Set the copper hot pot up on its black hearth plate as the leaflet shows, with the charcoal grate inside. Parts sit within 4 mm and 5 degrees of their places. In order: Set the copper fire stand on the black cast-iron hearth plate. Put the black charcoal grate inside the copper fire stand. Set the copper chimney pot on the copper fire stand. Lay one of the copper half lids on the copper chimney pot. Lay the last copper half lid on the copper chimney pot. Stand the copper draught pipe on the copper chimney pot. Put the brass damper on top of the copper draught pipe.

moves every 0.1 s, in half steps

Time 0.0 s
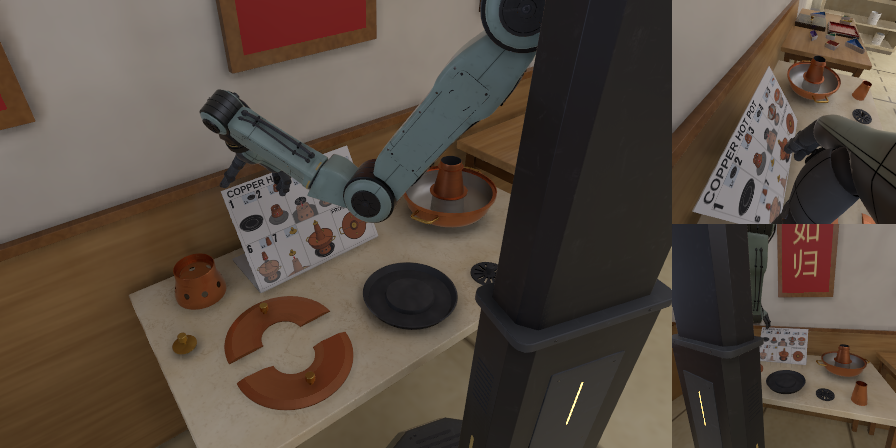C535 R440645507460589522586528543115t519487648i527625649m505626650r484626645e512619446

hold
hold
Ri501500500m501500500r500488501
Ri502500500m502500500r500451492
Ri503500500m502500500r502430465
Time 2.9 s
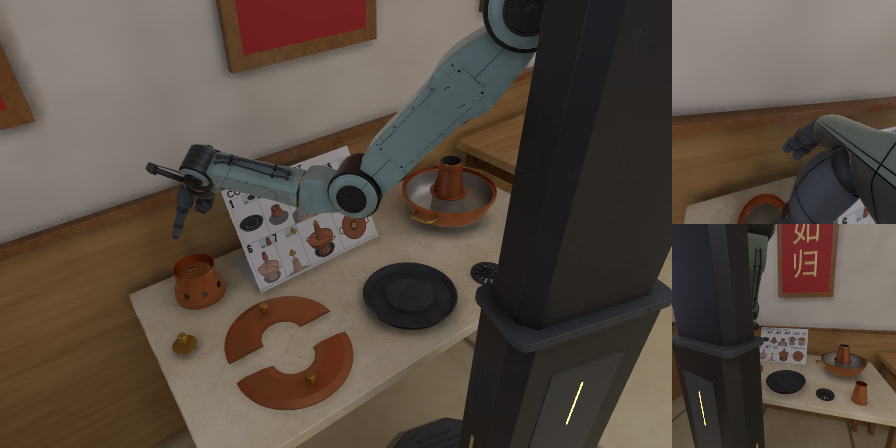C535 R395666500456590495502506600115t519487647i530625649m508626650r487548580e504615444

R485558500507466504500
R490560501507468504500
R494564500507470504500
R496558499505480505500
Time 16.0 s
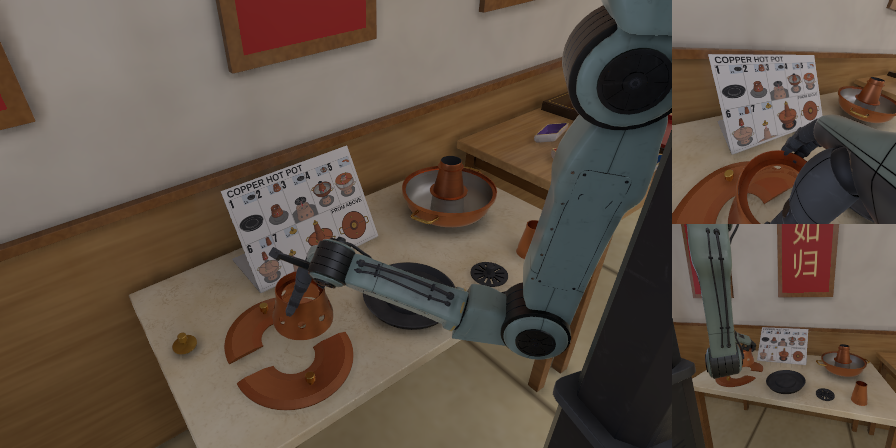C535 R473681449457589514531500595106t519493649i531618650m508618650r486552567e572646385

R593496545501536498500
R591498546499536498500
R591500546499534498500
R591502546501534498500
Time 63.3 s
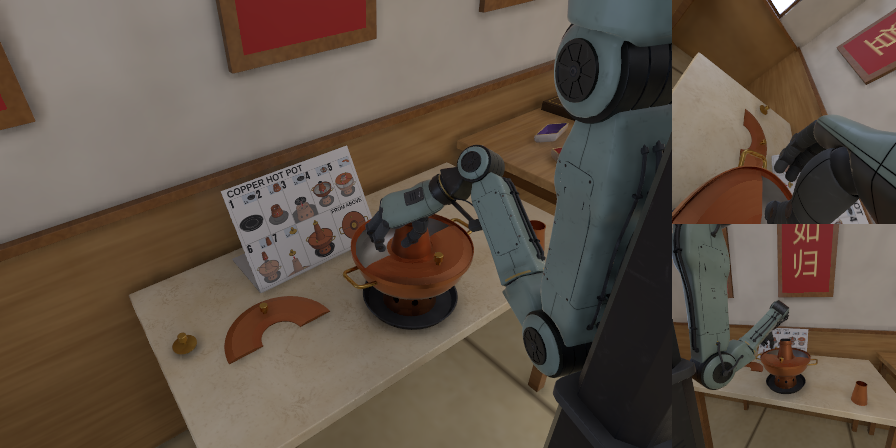C535 R520662462484593533401487489036t519529648i530584650m509584650r487548580e579646374

R399512502505484497500
R397518503507482496500
R398526505507482496500
R400532506507482496500
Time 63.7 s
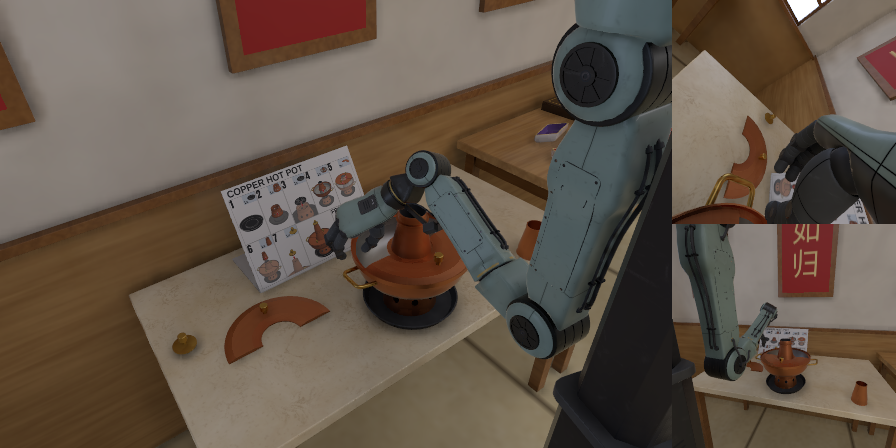C535 R498667462485593535403493476036t519529648i530584650m509584650r487548580e576646385

R403536509507482496500
R404542511507482496500
R406546513507482496500
R409550514506486498500
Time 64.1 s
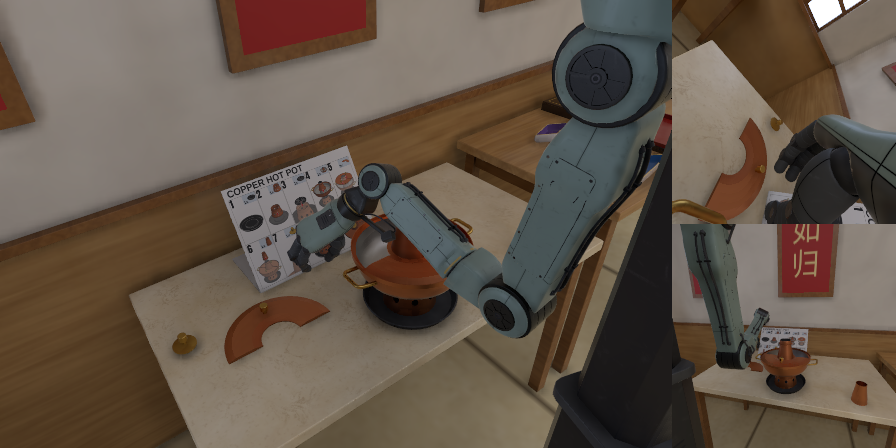C535 R477676465484591537407499463036t519529648i530584650m509584650r487548580e567645395

R410554514504492501500
R415558515502496501500
R418562518
R422564519
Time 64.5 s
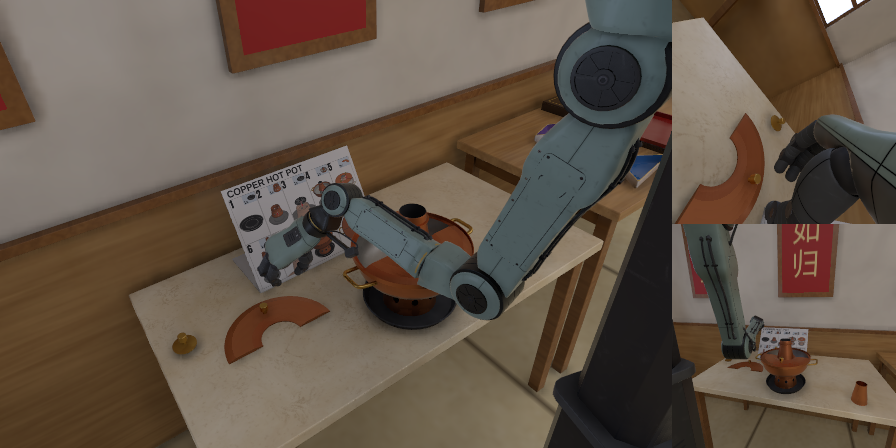C535 R458689469484591538408500461036t519529648i530584650m509584650r487548580e557642403

R426566518
R432566516
R440566516
R454560512
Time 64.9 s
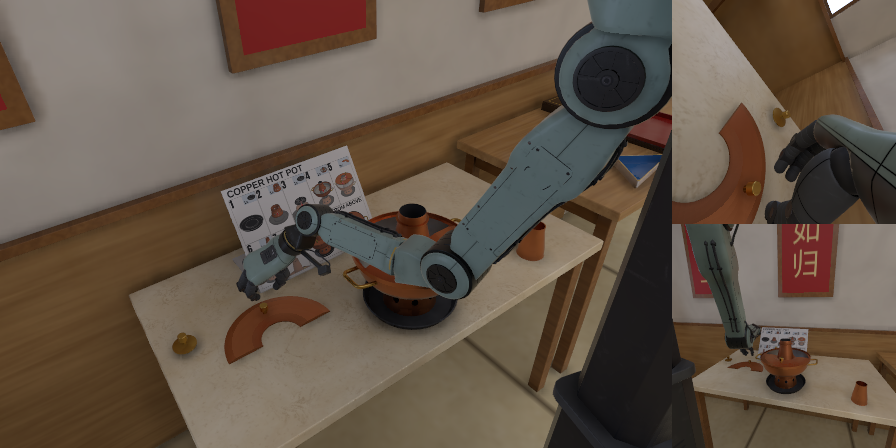C535 R443703472484591538408500461036t519529648i530584650m509584650r487548580e545637411

R473552507
R488538503
R498518501
R501504502
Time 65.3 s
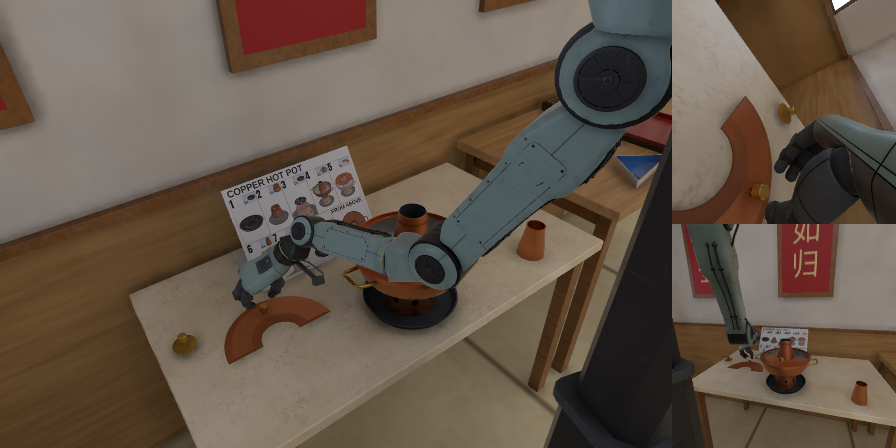C535 R440710473483591538408499461036t519529648i530584650m509584650r487548580e540634414

hold
hold
hold
R500514500502498499500
R502528499501496498500
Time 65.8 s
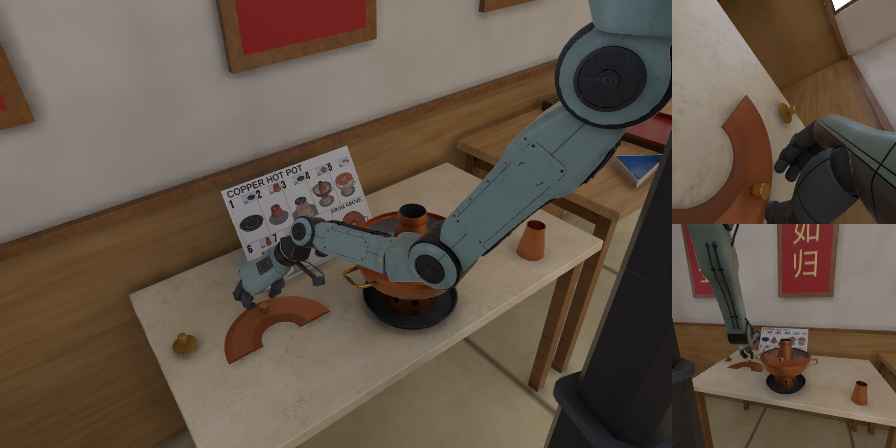C535 R440711473483591538408500460036t519529648i530584650m509584650r487548580e540634414

R502532499
R500528500
R500522500
R500514500
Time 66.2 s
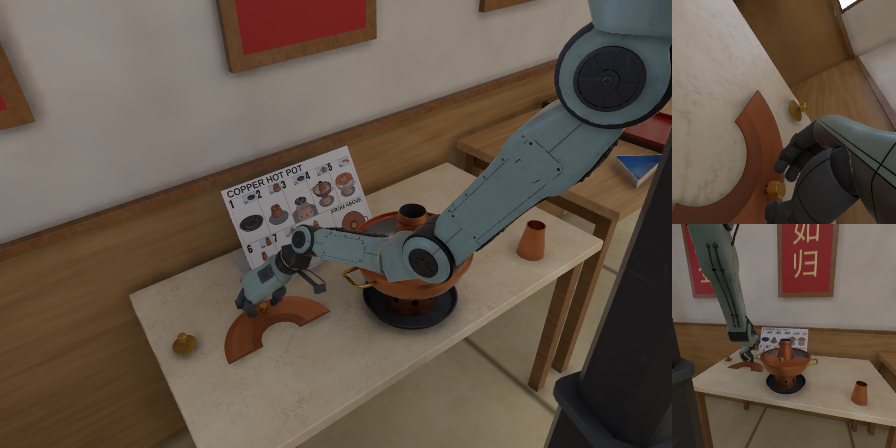C535 R440717473483591538409500459036t519529648i530584650m509584650r487548580e537632416

R502508499
hold
R500500500
Rt500502500i500498500m500498500
Rt500505500i500495500m500495500
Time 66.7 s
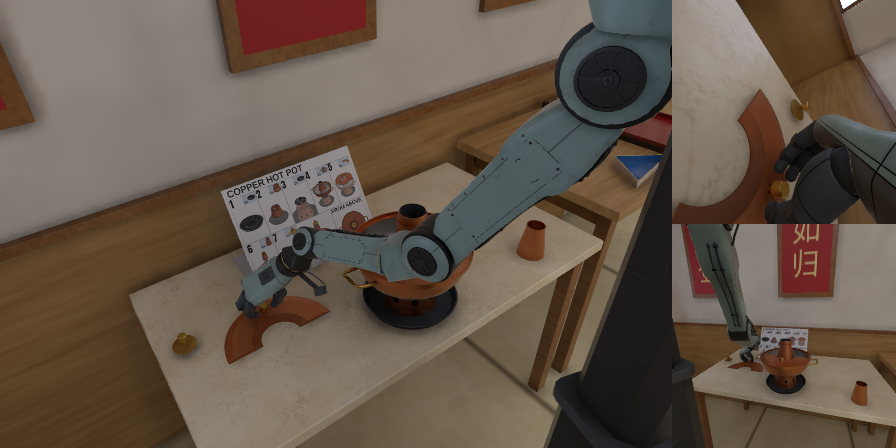C535 R440718473483591538409500459035t519529648i530583650m509583650r487548580e537632417

Ri500495500m500495500
Rt500504500i500495500m500495500
Rt500504500i500495500m500495500
Ri500495500m500495500
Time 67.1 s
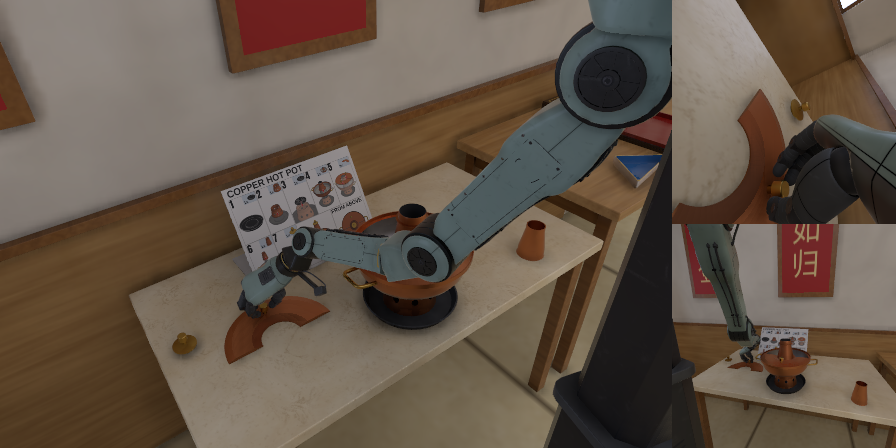C535 R440718473483591538409500459023t519535648i530577650m509577650r487548580e537632417

Rt500504500i500495500m500494500
Rt500504500i500495500m500494500
Rt500499500i500494500m500494500
Ri500494500m500500499
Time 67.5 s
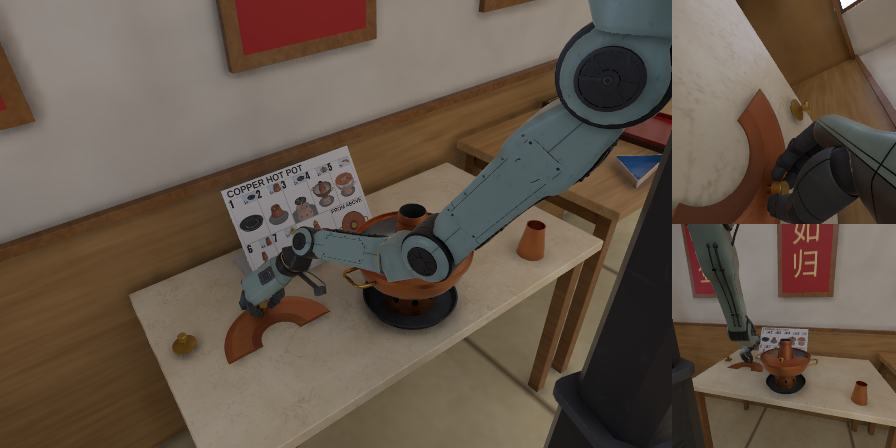C535 R440718473483591538409500459016t519537649i531571650m509572651r487548580e537632417

Rt501507499i500497499m499496498
Rt502519495i499495497m499493496r500501497
Rt502522493i499494496m499491496r500500496
Ri498493497
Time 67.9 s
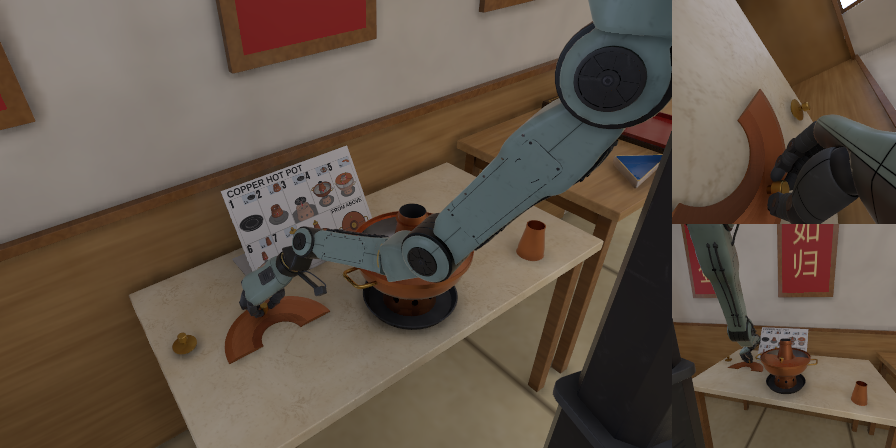C535 R440718473483591538409500459013t519539648i531570649m508571650r487549577e537632417

Rt502519494i498492497m500490496r500500497
Rr500500497
Rr500500497
Rm499490496r500501497
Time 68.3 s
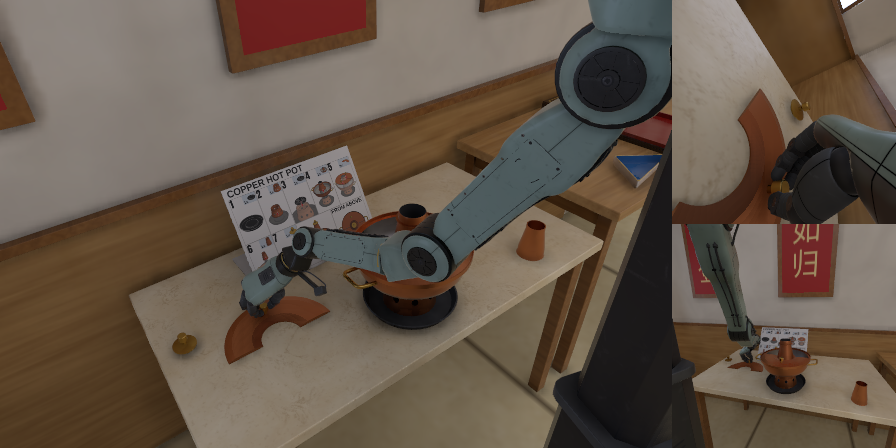C535 R440718473483591538409500459012t520539648i531570649m509571650r487548573e537632417

Rr500501497
R500498500
R500488500r500501497
R500476500
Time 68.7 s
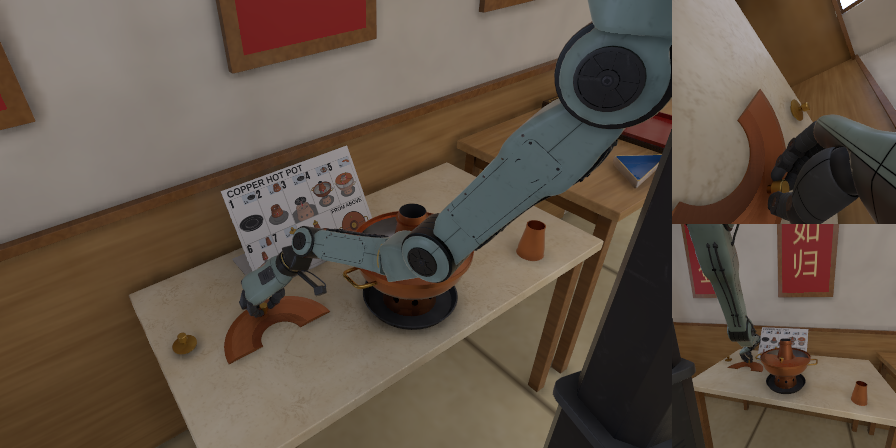C535 R440718473483591538409500459012t520539648i531570649m508571650r487550570e537632416

R500458500
R499440502t500519494r500502499
R499418511t500521493i498490497m499490496
R501404520t501523492i498489496m499488495
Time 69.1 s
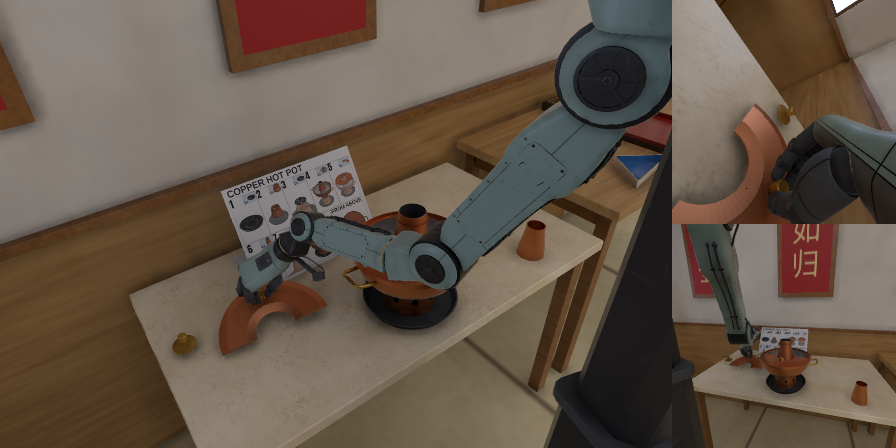C535 R440705474483591539409500459011t520540648i531570649m508570650r487552568e541634414

R504400532t501525491i498487496m499487494
R507402542498500499500
R513406550496500499500i498488496
R519408555493500498500
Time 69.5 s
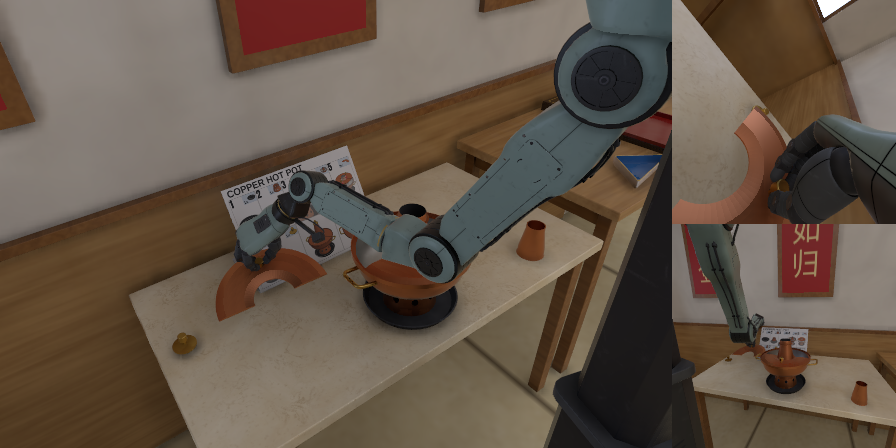C535 R442684482483591537409500459010t520540648i531569650m507570650r487552568e540632418

R528414559493500496500
R536418563493500496500
R548426564493500496500
R558434563493500496500
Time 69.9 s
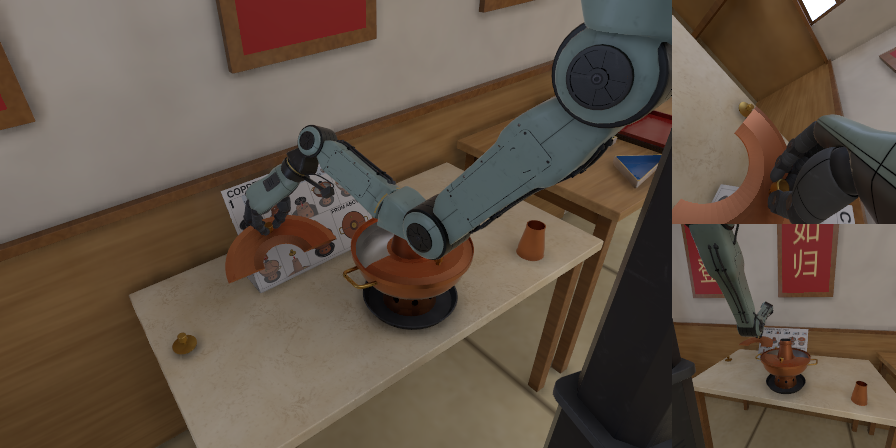C535 R450666495485593533409500459010t520540648i531568650m507570650r487552568e539627428

R569446558491498496500t500525490
R581454555491498496500
R590466548493500496500
R594478541493500496500
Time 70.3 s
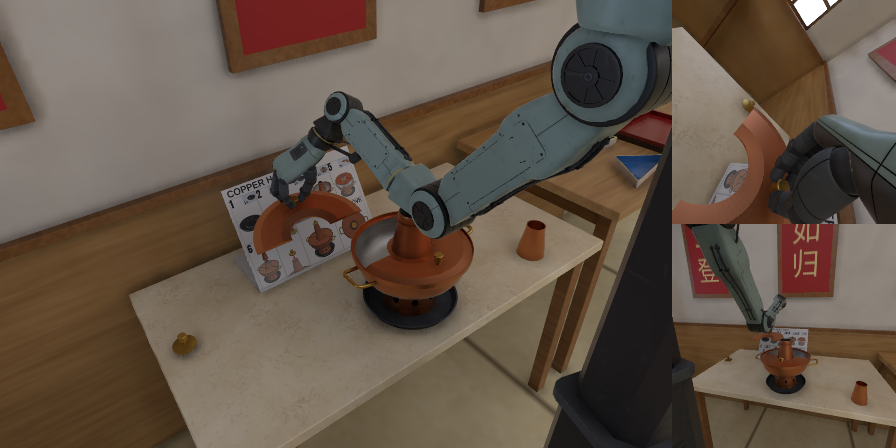C535 R468657506487595527409500458010t520540648i531569650m507570650r487552568e544624437

R600486531492500494500
R602492524492500494500
R604502518493500496500
R606510511493500498500
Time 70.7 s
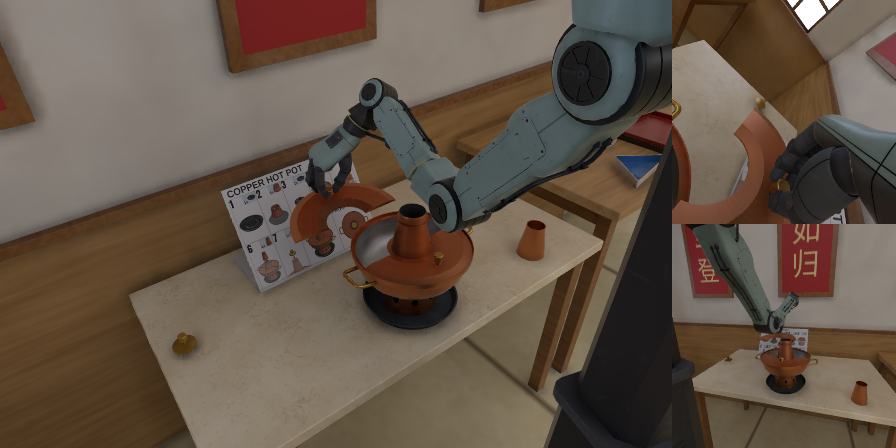C535 R490655512490597522409500458010t520540648i531569650m507570650r487552568e553625441

R606514501
R602518493
R593522485t499524491
R582524480
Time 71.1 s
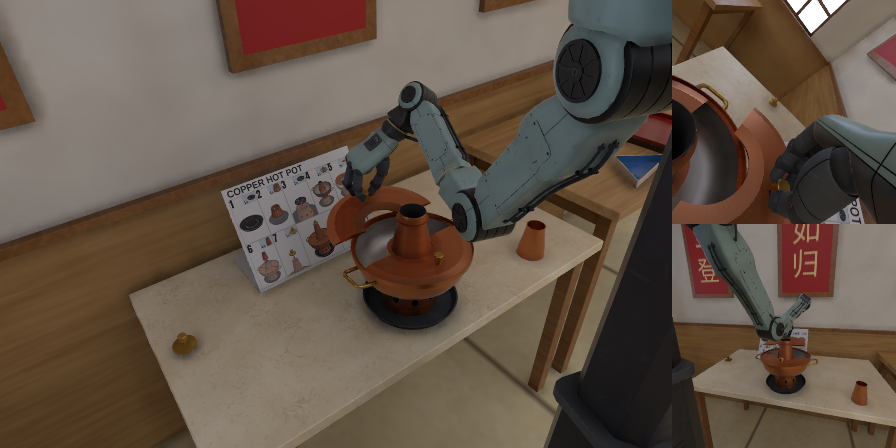C535 R512659510490597521409499458010t520540648i531568650m507570650r487552568e564630437

R560524476
R537522476
R515514486
R503504495
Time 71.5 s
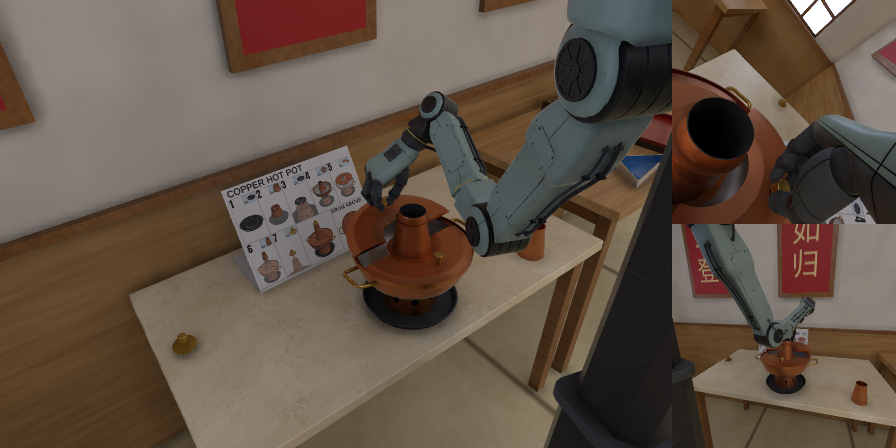C535 R521664506490597521409500458010t519540648i531568650m507570650r487552568e568633431

hold
R500498500499498498500
hold
hold
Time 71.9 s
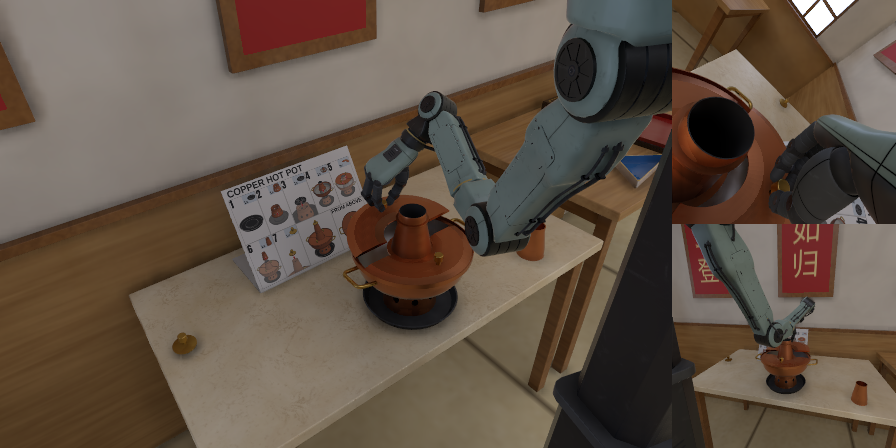C535 R521664506491597521410500457010t519540648i531568650m507570650r487552568e568633432

R508506492490498501500
R515512488482494503500
R514518490485494504500
R509520494490496503500
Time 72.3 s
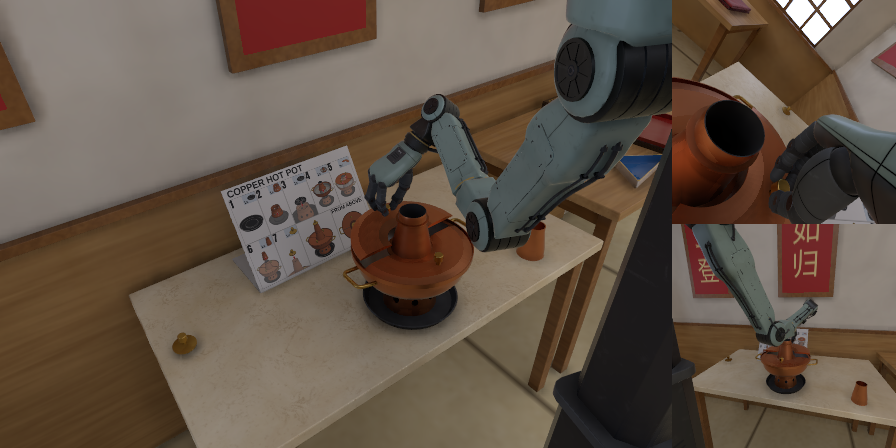C535 R523666504488599511411495454010t519540648i531568650m507570650r487552568e569632434

R505520495
R501516498
R499516498
R502514499499500498500
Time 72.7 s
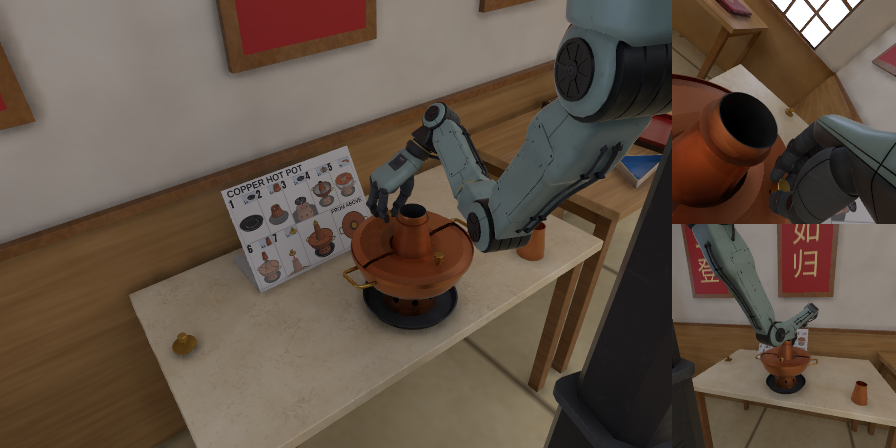C535 R524671503488599509411493454010t519540648i531568650m507570650r487552568e569633433

R502510499
R501506498498500499500
R499504498495500497500t499524491i497488495
R498504501493500496500
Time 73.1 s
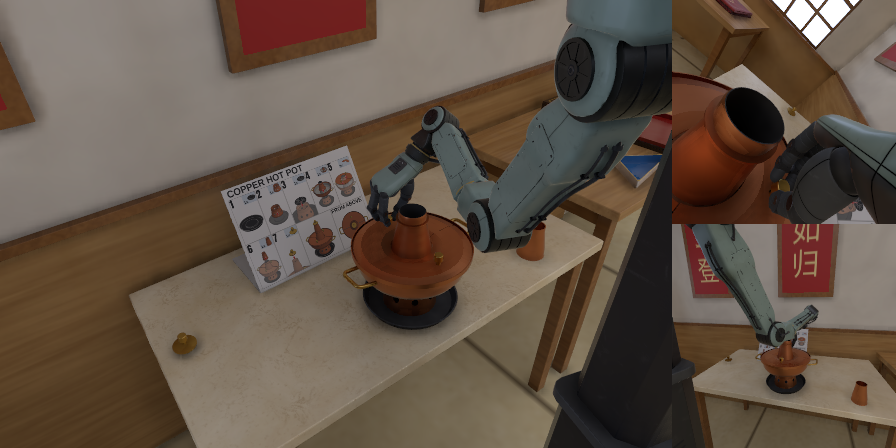C535 R524673503489599507411494454010t519540648i531568650m507570650r487552568e569632434

R499506502493500496500
R499506504495500495500
hold
hold
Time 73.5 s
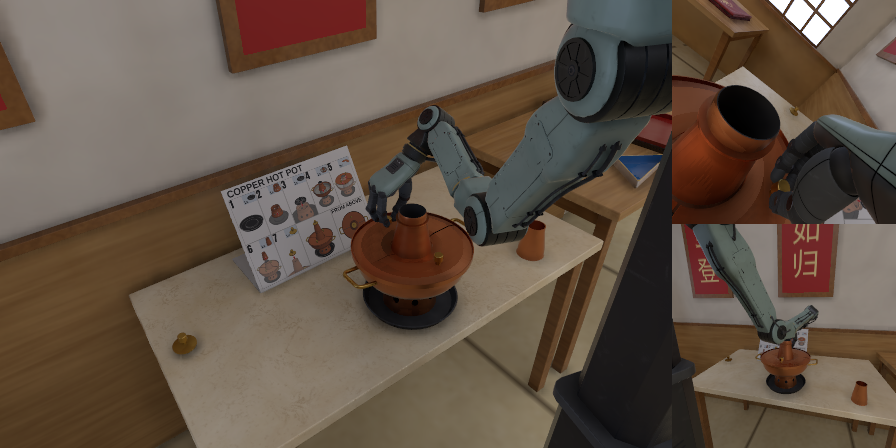C535 R524674503492600504411495454010t519540648i530568649m507570650r487552568e568631436

hold
R500504500t500513496i499494498m500493497
Rt501500500i500500501m500499500
Rt500499500i500501500m500501500
hold
Rt500500499i500501499m500501499
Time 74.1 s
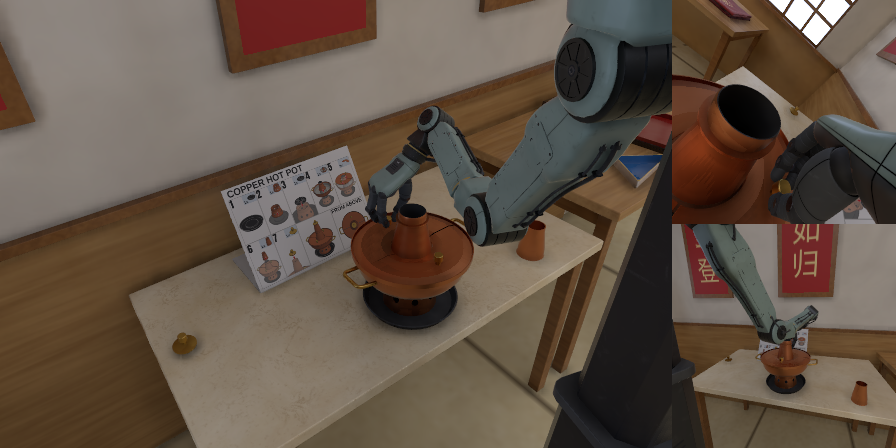C535 R524674503492600504411495454014t519538648i531570650m507572650r487552568e568631436

Rt500499500m500501500
R500500500t500496500i500505500m500505500r500500501
Rt500491500i500512500m501510500r500498505
Ri500513500m501510499r500499506
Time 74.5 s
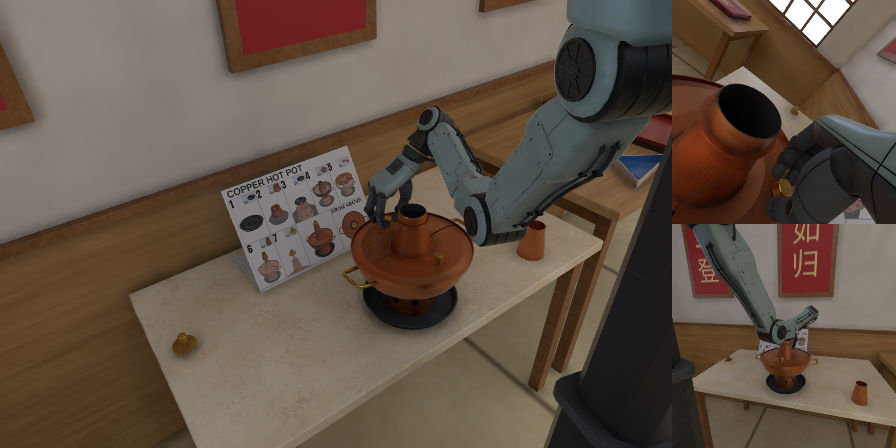C535 R524674503492600503411495454028t519532648i531578649m507580650r487551571e568631436

Rt501496501i500507501m501505500r500499506
Rr500499506
Ri500499500r500498505
Rr500498504
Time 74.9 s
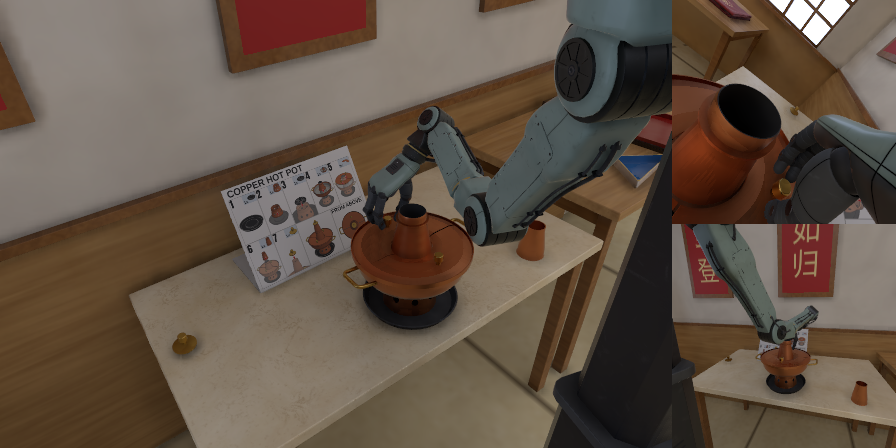C535 R524674503492600503411495454034t519530649i531582650m508583650r487549578e568631436

hold
hold
R500476500t500497500i500503500m500503500
R501456504t500494500i500507500m500506500
R508456531501504502500t500491500i500510500m500509500
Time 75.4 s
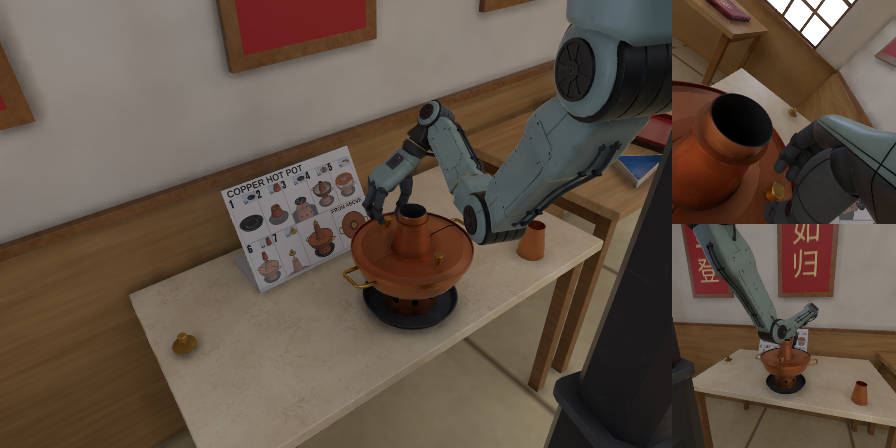C535 R524669504492600504411495454039t519527649i531585650m508585650r487548579e568630437

R519468557501510502500t500490500i500511500m500510500
R543482567503518505500t500489500i500510500m500511500
R567494565506526507500t500491500i500507500
R584502552508530506500i500504500
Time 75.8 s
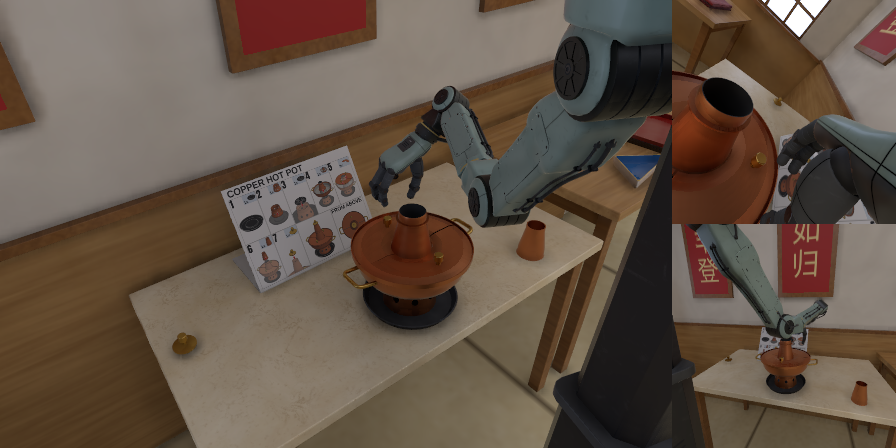C535 R533665517489599507406492466064t519515649i531598650m508598650r487548579e573626444

R593504537510532506500
R598508525512534505500
R598512519512534505500
R599514515512534505500
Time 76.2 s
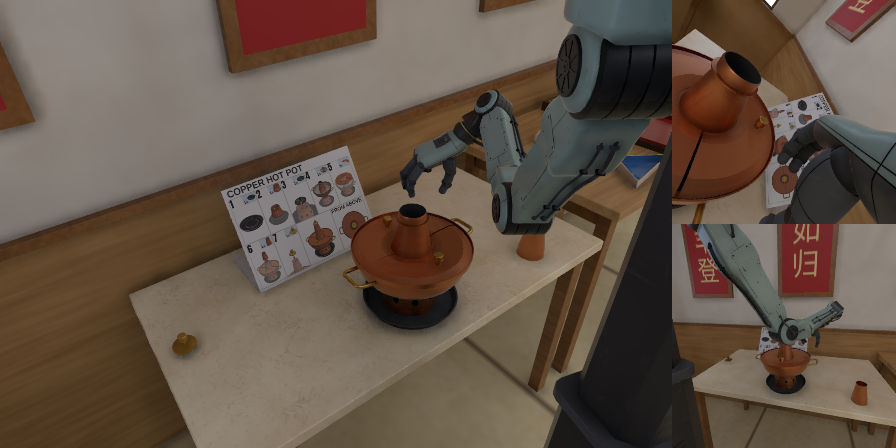C535 R554666524488598517401489490068t519512649i531599650m508599650r487548579e583629439

R600516510511534503500
R599518505511532501500
R598520501511532501500
R598520501513534501500
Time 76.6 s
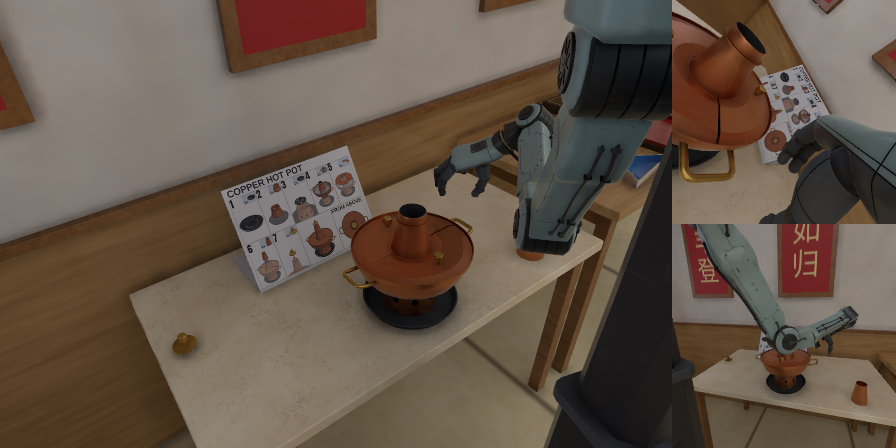C535 R576670526490596528402486515068t519512649i531599650m508599650r487548579e590634430

R597522499513534501500
R596524497512532499500
R596526495510532499500
R595528493508526498500
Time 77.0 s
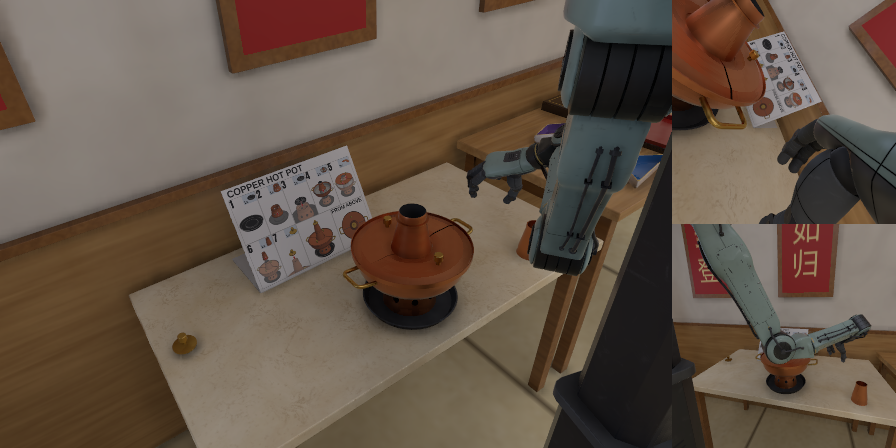C535 R598675526498593537409483537068t519512649i531599650m508599650r487548579e594637420

R596530495505518497500
R594536495503508497500
R592540496
R584542498
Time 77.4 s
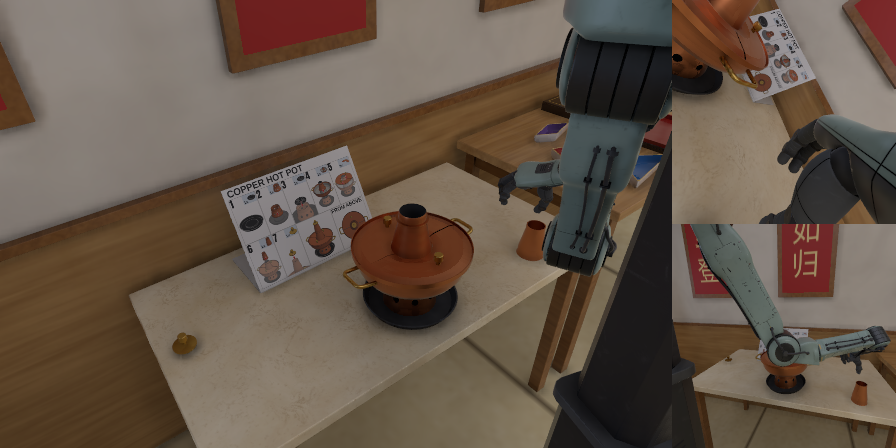C535 R620683525501592540412482544068t519512649i531599650m508599650r487548579e602635421

R570544500
R544542501
R521536503
R507520502
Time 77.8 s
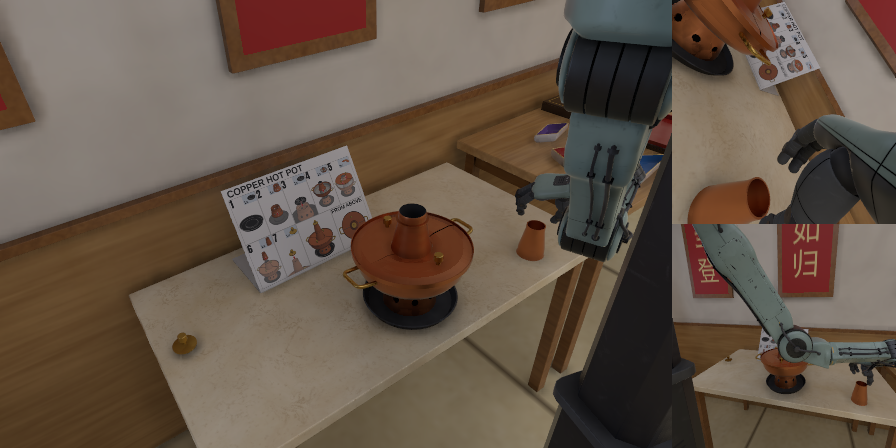C535 R631692526501592540412482544068t519512649i531599650m508599650r487548579e608631425

hold
hold
R499520498
R499542498
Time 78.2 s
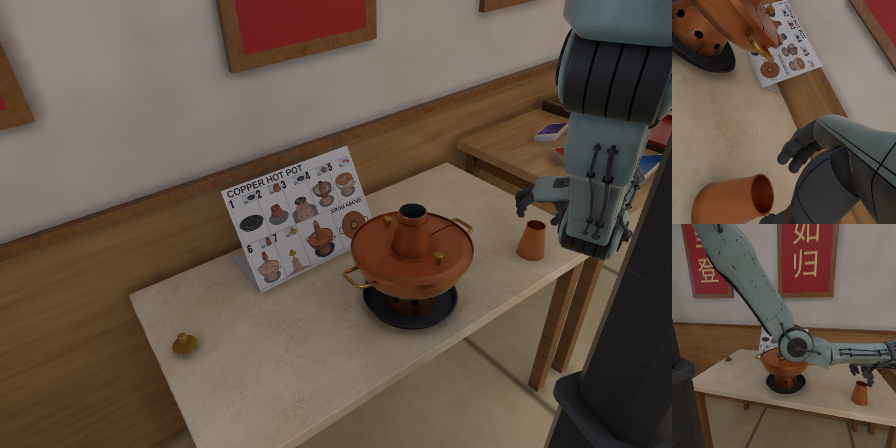C535 R631695526502592540412483544068t519512649i531599650m508599650r487548579e609631426

R499548498
R500544500
R499536498
R498524499
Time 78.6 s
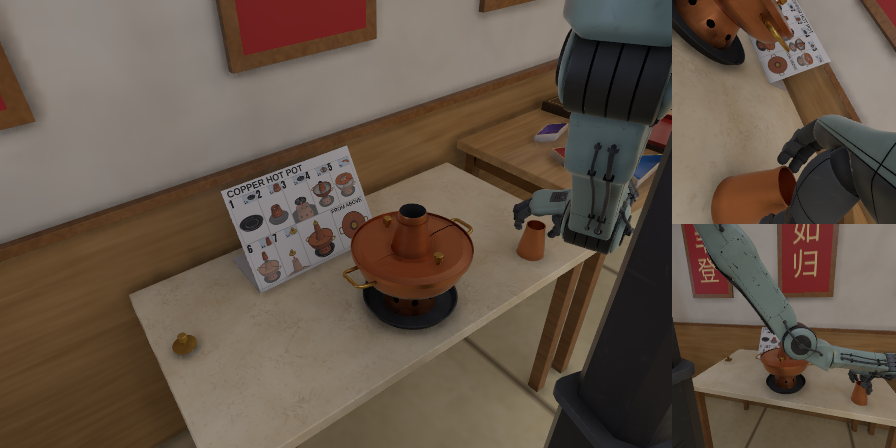C535 R631705525502592540412483544068t519512649i531599650m508599650r487548579e610630428

R500512500
R500502500
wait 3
Rt500504500i500496500m500496500
Rt500506500i500495500m500495500
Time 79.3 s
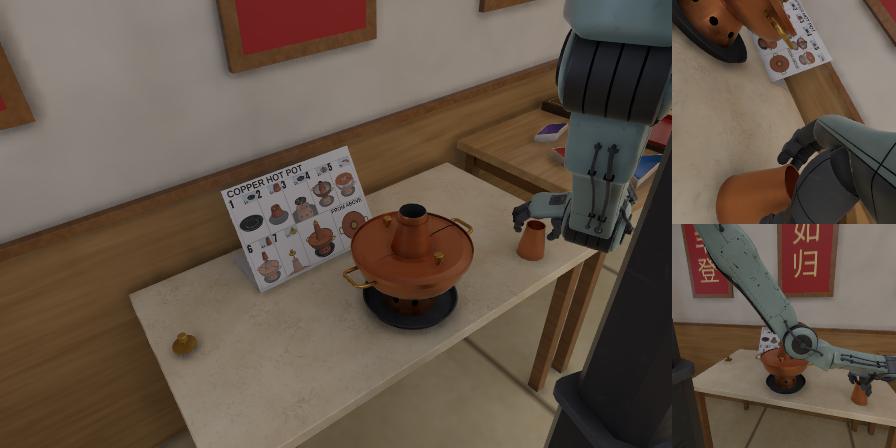C535 R631706525502592540412483544067t519513649i531599650m508599650r487548579e610629428

Ri500495500m500495500
Rt500504500i500495500m500495500
Rt500504500i500495500m500495500
Ri500495500m500495500
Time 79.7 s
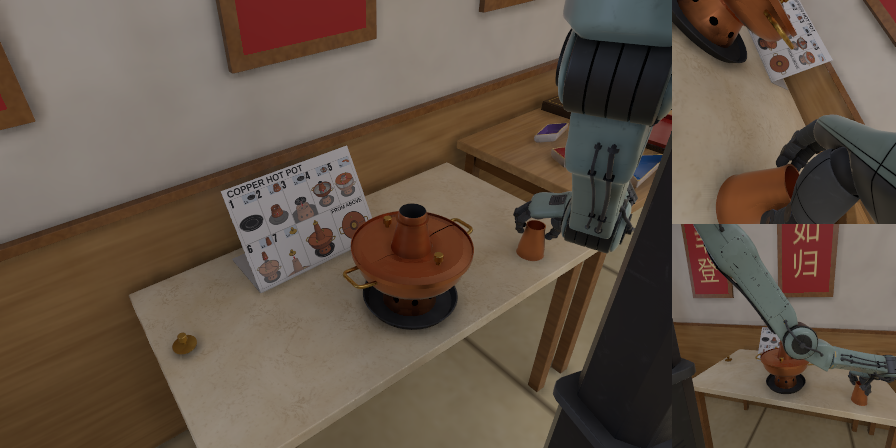C535 R631706525502592540412483544054t519518649i531592650m508592650r487548579e610629428

Rt500499499i500495500m500495500
Rt500501499i499500500m500499499
Rt501515498i499495499m500494498r500500499
Rt502530494i499489498m500489496r500500496
R500500500t503539490i499483496m500483495
